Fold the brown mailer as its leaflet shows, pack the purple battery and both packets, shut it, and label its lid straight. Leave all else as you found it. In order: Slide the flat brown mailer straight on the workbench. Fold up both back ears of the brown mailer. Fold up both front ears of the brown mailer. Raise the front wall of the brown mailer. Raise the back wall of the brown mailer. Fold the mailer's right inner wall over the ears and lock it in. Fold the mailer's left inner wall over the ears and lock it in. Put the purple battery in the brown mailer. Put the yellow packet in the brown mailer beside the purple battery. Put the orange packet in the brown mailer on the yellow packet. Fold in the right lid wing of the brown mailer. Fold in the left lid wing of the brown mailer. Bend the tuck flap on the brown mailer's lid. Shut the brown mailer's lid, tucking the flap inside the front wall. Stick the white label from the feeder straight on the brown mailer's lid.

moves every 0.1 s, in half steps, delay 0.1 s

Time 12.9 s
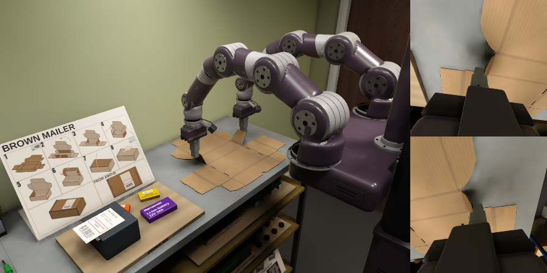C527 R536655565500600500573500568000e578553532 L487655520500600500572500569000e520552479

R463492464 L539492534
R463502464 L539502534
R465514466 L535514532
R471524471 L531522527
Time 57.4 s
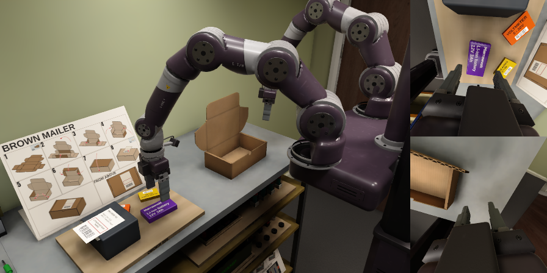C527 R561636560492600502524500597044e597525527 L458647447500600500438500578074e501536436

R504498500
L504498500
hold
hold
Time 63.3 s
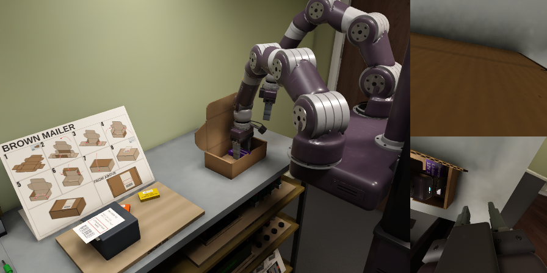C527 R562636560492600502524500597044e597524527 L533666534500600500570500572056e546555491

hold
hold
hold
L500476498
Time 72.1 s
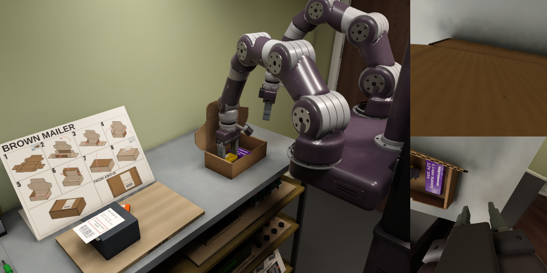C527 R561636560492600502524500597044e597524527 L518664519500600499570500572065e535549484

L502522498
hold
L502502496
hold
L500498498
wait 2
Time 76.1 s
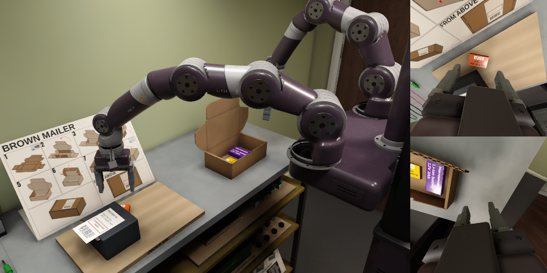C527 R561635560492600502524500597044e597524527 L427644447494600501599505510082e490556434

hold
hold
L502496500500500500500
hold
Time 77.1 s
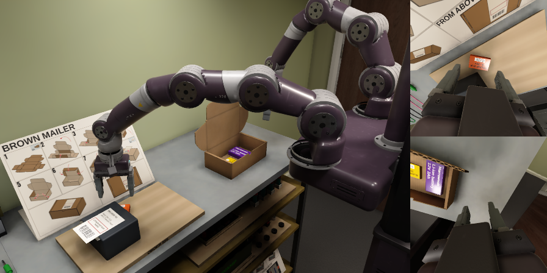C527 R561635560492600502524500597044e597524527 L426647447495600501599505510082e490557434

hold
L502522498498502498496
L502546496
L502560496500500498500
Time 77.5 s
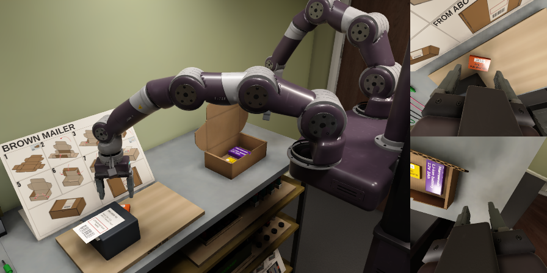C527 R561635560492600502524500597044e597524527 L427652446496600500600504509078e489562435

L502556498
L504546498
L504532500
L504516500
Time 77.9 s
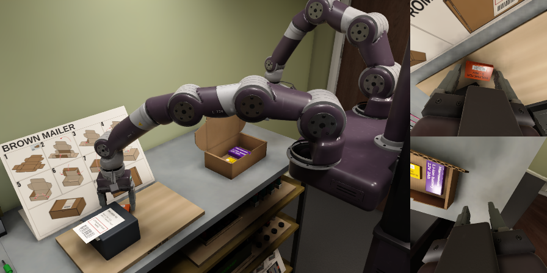C527 R561635560492600502524500597044e597524527 L427662446497600501600503509078e488571435

L502504500
hold
L502496498500502500496
hold
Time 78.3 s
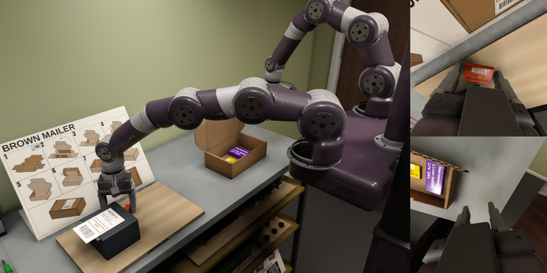C527 R561635560492600502524500597044e597524527 L426663446497600501600503509075e488572434

L504498500500500500496
L504498500
L504496500500500500496
L502496500
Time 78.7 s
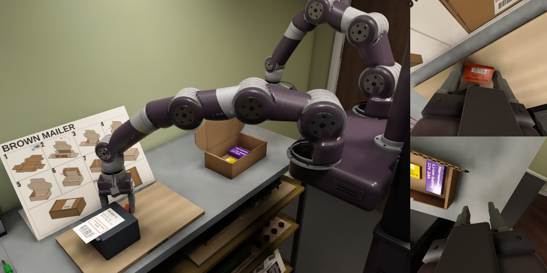C527 R561635560492600502524500597044e597524527 L426663446497600501600503509067e488572434

L502498500500500500496
hold
L504496500500500502496
hold
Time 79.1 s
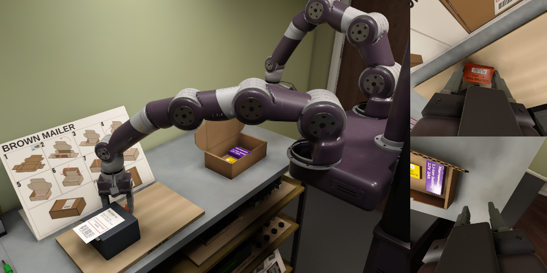C527 R561635560492600502524500597044e597524527 L426663446496600501600503509062e488572435

hold
hold
R492500517501494506505 L502462498500500500496
R480502536501488510511 L502426498
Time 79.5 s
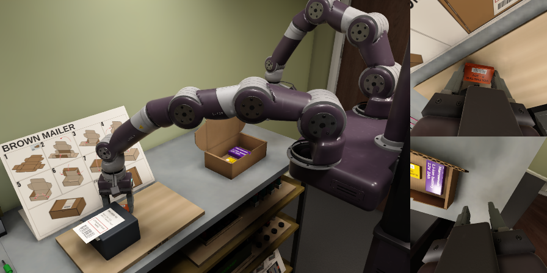C527 R560636561490600502523500597049e597525527 L426661446496600501600504508061e488569435

R475502544501484512500 L502400500500500504500
R477502544501484512505 L510398505502498504500
R475502544503484512500 L534410518500492500500
R476502542503484512505 L563436533499484494500
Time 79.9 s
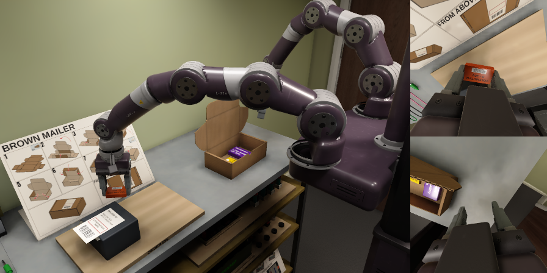C527 R554636570482598501511501599060e597530533 L429641448494600501599506511061e492550435

R474502542501484514500 L584466547499478492500
R474502542501484514505 L593488554501474494500
R470502537503484512500 L599498556500474496500
R465500527503484512504 L599498554500474498500
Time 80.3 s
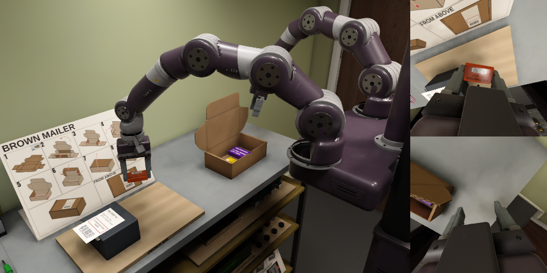C527 R548637579473596499499501600070e596536538 L447637458497600500596503528061e501537441

R465500508501486512500 L599498554500474498500
R469498493501488510500 L599500552500476496500
R481498488 L599500554500476496500
R495498493502498504500 L599500554500474498500
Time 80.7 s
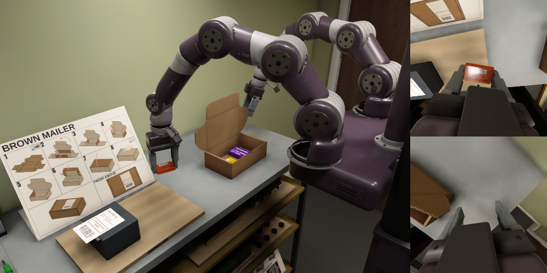C527 R541637579467594496490500600074e594539539 L467638470498600500589502546061e511529448

L599500554500474498500
L597500554500474496500
L595500558500474496500
L590502563502474498500
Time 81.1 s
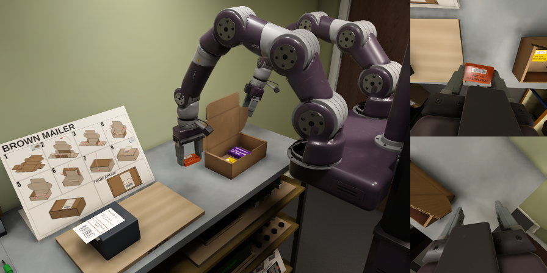C527 R541637579466594497490500600074e595539539 L487638482499600499579502562061e521526456

L583504573502478498500
L574504580502482498500
L570506585500490498500
L568506587
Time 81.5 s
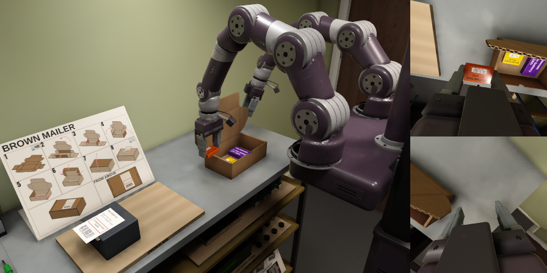C527 R541637579466594497490500600074e594539539 L503639499499600499570501571061e530527466

L568508587
L566516583
R500498496 L552544564
L536572544
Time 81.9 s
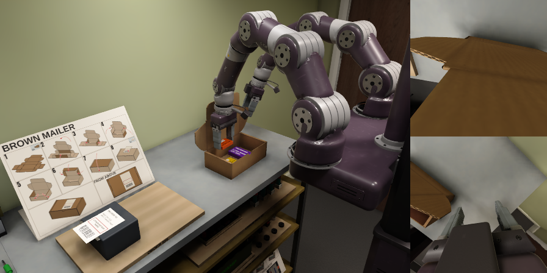C527 R541637579466594497490500600074e594539539 L516644516500600499570501571061e536533477

L518586522
R500498498 L508582505
L502564496
L500544498
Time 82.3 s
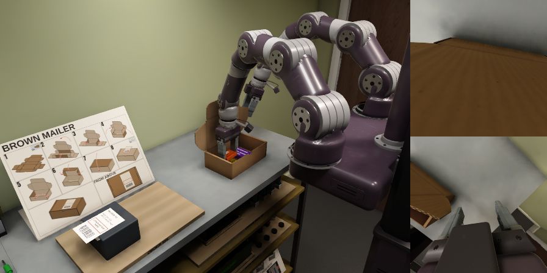C527 R541637579466594497490500600074e595539539 L518661519500600499570500571061e536546483

L500522498
hold
hold
hold
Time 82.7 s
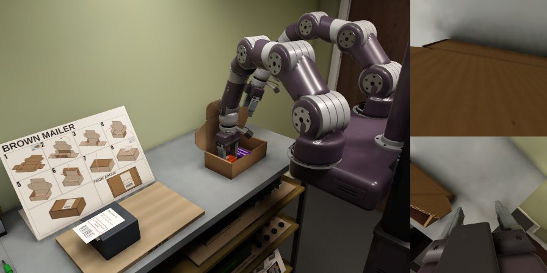C527 R541637579466594497490500600074e595539539 L518663519500600500570500571061e535549483

hold
R498498496
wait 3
L502500498500500500518
hold
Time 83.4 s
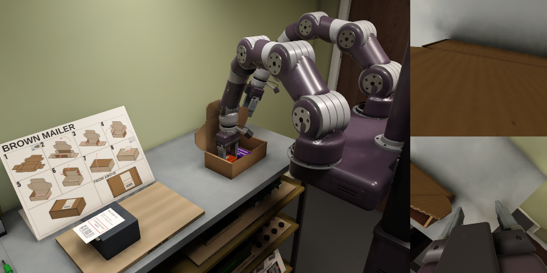C527 R541637579466594497490500600074e594539539 L518663519500600500570501571061e535549484

hold
R500496498
hold
hold
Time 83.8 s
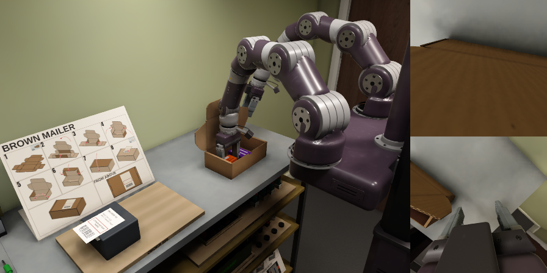C527 R541637579466594497490500600074e594539538 L518664519500600500570501571079e535549484

L500504498
L500514498
L500520498
L500516498
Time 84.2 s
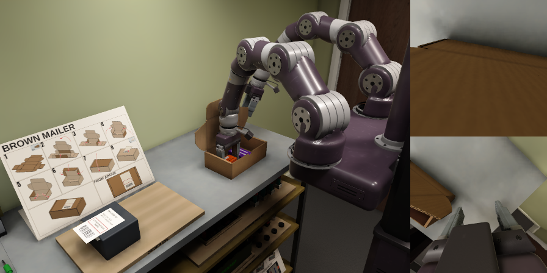C527 R541637579466594497490500600074e594539538 L518666519500600499570501571079e535551484

L500510498
L500512498
L500514496
hold
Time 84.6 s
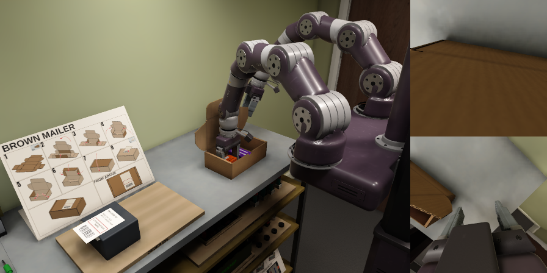C527 R541637579466594497490500600074e594539539 L518667519500600500570500571079e535552484

hold
R489500493
R484498484500498500500
R501498470500494504500
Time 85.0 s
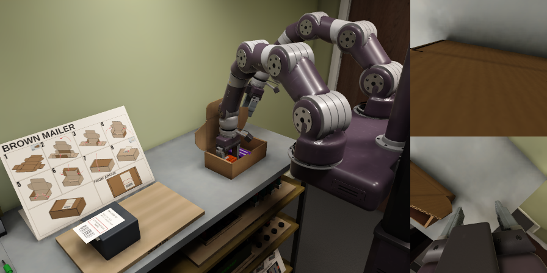C527 R540637578466594497490500600074e593539538 L518667519500600500570500571079e535552484

R520500458499490510500
R523500454497488514500
R513500455497486514500
R496500457497472514500
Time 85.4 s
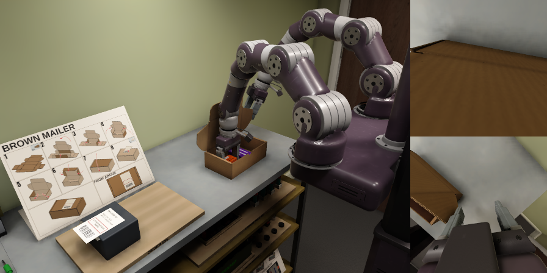C527 R543637570459591493483500599073e597536535 L518667519500600500570500571079e535552484

R482500458495456514500
R470500459492448515500
R462502458493444513500
R456502459499442514500
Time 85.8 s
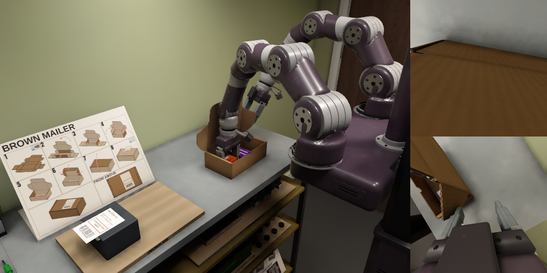C527 R539637561454586476453500588074e595541537 L518667519500600500570500571079e535552484

R453500465505446515486
R461500472505468511500
R472500479501490506463
R482500482500500504500
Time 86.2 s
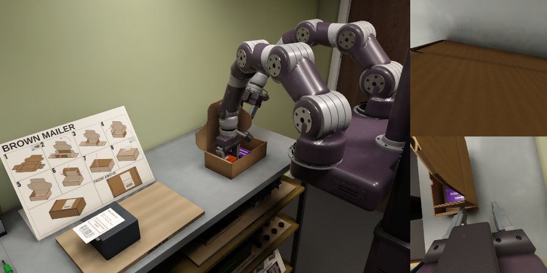C527 R531638555458583463428494569046e591546537 L518667519500600500570500571079e535552484

R489500485498502504475
R495500487
R497502490498502502491
R495502489
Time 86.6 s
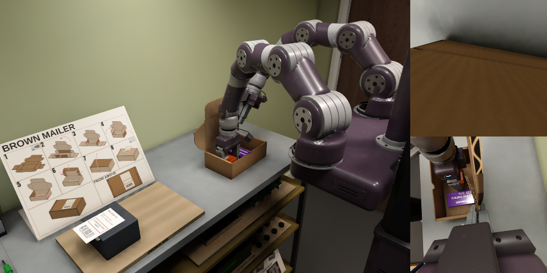C527 R530637552456581462428493569005e590545536 L518667519500600500570500572079e535552484

R493502493
hold
L502516496
hold
hold
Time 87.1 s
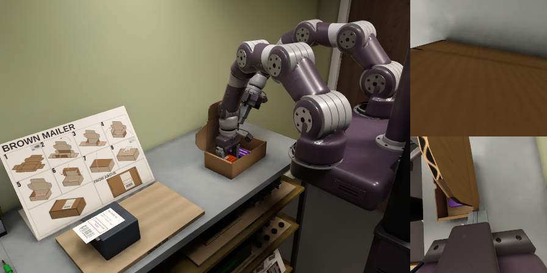C527 R531637552456581461427493568004e590545536 L518667519500600500569500572079e535552484

R492502497500504500526
R496500498
R517498508502504496500
R547496515505502490526 L502510496
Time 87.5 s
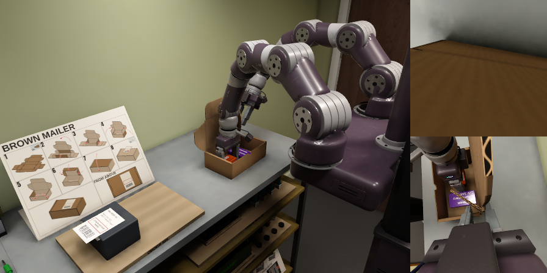C527 R532638552457582462428494569030e591545536 L518667519500600500569500572079e535552484

R564508499507500487500 L503480494
R569526475508500485517 L505444492
R556538463508500485500 L505408494
R538542462507500487500 L503394488502502500500
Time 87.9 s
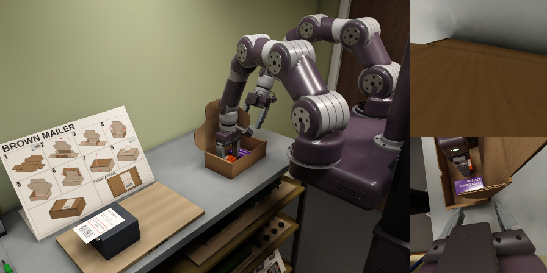C527 R544643549465588466427498569074e595540534 L518657519500600500570500572079e536543481

R515540469507500489500 L489402475504512500500
R502536480505500490500 L468418459508524503497
R497530490 L448448438512534505500
R497524494 L433472425516538506500
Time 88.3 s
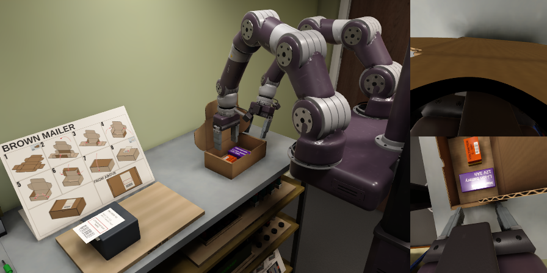C527 R546651545471591469427500568074e592543532 L512640510498600507580498560076e536528470

R499514494 L428484418516540506500
L424486418515542508500
L421488424515542508500
L416488437515542508497
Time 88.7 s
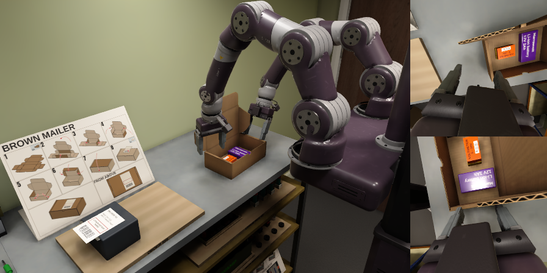C527 R546651545471590469427500568074e592544533 L497637494497598520595496532076e527524456

L410494479516542506497
L407500525516542506500
L408504553515538508500
L419502564513532507500
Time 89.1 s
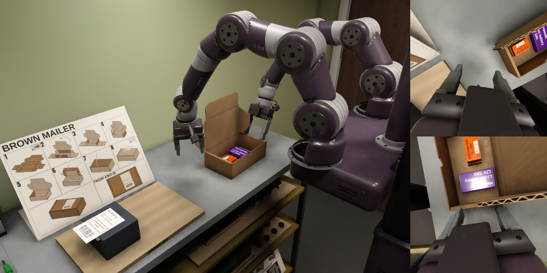C527 R546651545471590469427500568074e592544533 L477636495501595531600498502073e516532452

L453502564508518505500
L488500559
L513498550
L525498533502500500500
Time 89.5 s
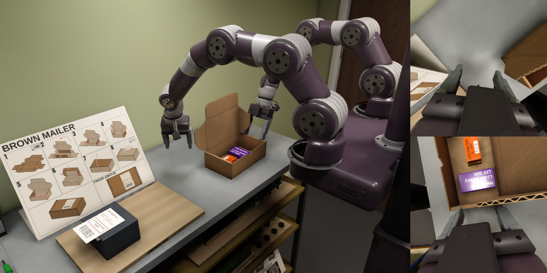C527 R546651545471590469427500568074e592544533 L472637507502594533600500494073e514538457

L536500506508504501500
L544500480512508499500
L546500479514510497500
L545500489514514497500
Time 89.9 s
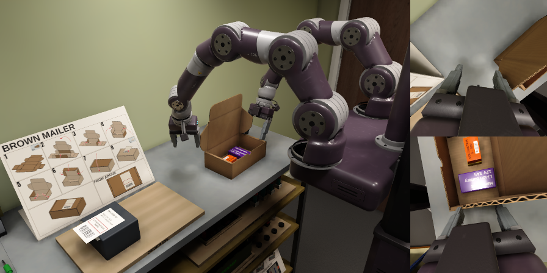C527 R546651545471590469427500568074e592544533 L481637506504592540599500489073e517535455

L544500504514528497500
L540500518515544495500
L539500530515552493500
L540502538515556491500
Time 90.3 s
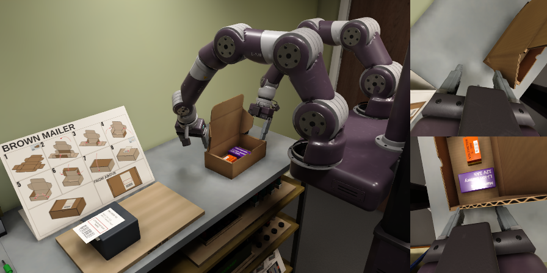C527 R546651545471590468427500568074e592544533 L489637509519587546592500462073e517538455

L538502544514558497500
L534500546514554503487
L528500537510532501500
L521498528504510496467
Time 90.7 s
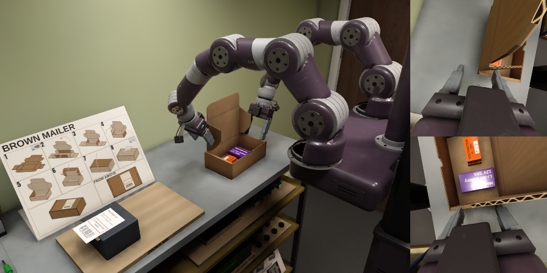C527 R546651545471590468427500568074e592544533 L496638518536583543573504432060e515545460

L516500518
L513498511502498498475
L512500503
L508500501502498498491
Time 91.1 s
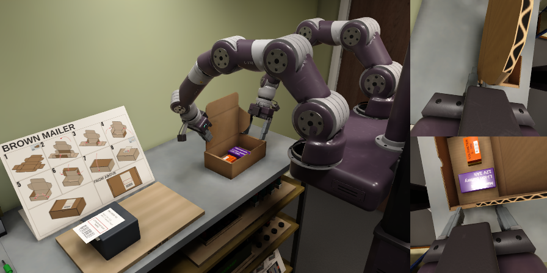C527 R546651545471590469427500569074e592544533 L499638520537582543572504431009e516545462

L506500501
hold
L504500502
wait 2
L500498500500500500500
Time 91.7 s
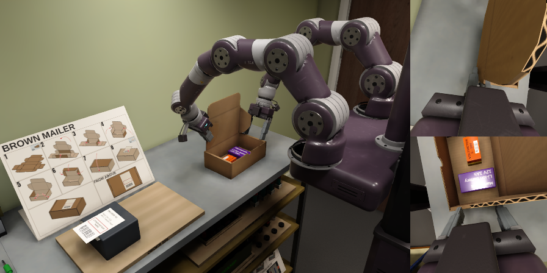C527 R546651545471590469427500569074e592544533 L499638520538582544572503431007e516545461

hold
hold
L500500500
L500498500500500500500
hold
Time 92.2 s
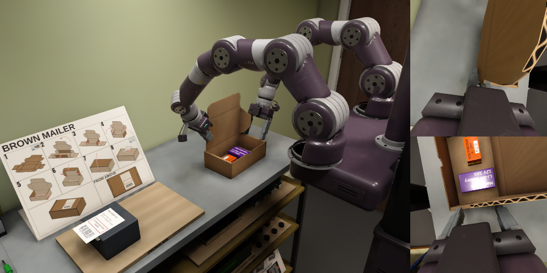C527 R546651545471590469427500569074e592544533 L500638520539582543572503431007e516545461

hold
hold
L500500500500500500523
L500500500502498500500
hold
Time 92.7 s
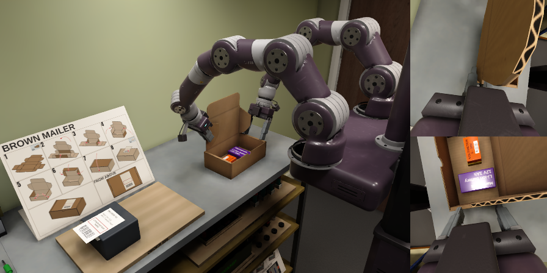C527 R546651545471590469427500569074e592544533 L499638520539582543572502431031e516545461

L502500500502498500500
L498496496502498500506
L488480479504500504500
L478460462501500508508
